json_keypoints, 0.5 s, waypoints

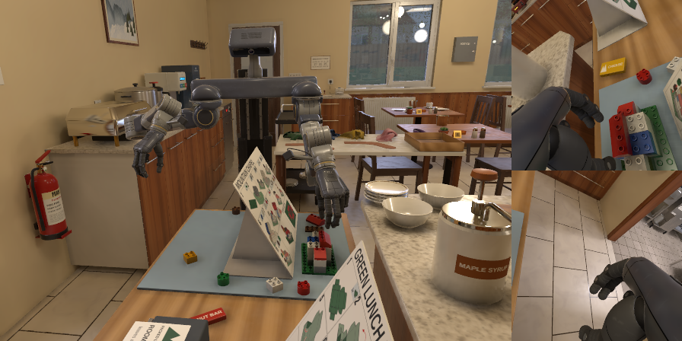R 358 -397 219, 0 0 -100, 72 -69 0, 42, tips 14 18 124, 23 75 125, 6 75 125, -10 40 66, -21 39 60. L 649 129 137, 0 0 -100, -100 -9 0, 47, tips 15 -16 125, 23 -78 126, 6 -78 126, -10 -40 66, -21 -39 59. Base. Camera 1507 -141 548, -95 8 -29, 10 99 -3
{"right": {"points": [358.3, -397.2, 338.7, 335.7, -375.1, 218.8, 380.4, -418.3, 218.6], "thumb": [14.4, 18.2, 123.9], "index": [23.2, 75.2, 124.9], "middle": [6.3, 75.5, 125.0], "ring": [-10.0, 40.1, 66.1], "little": [-21.1, 39.0, 59.7]}, "left": {"points": [648.0, 129.7, 257.3, 615.3, 126.2, 137.1, 681.8, 132.4, 137.4], "thumb": [15.1, -16.1, 124.7], "index": [23.4, -77.8, 125.7], "middle": [6.2, -78.0, 125.5], "ring": [-9.7, -40.1, 66.1], "little": [-21.2, -39.0, 59.3]}, "base": [0.0, 0.0, 0.000]}

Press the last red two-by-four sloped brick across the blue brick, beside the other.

{"right": {"points": [357.6, -397.0, 338.9, 334.9, -374.8, 219.0, 380.0, -418.3, 218.8], "thumb": [14.1, 18.6, 123.9], "index": [23.2, 75.7, 124.9], "ring": [-10.1, 40.0, 65.8], "little": [-20.8, 39.1, 59.8]}, "left": {"points": [461.1, 160.4, 216.4, 417.1, 139.5, 96.5, 505.3, 180.0, 96.3], "thumb": [15.1, -0.9, 124.6], "index": [23.4, -93.1, 125.7], "middle": [6.2, -93.3, 125.4], "ring": [-9.8, -40.2, 65.8], "little": [-21.0, -39.1, 59.7]}, "base": [0.1, -0.1, 0.000]}
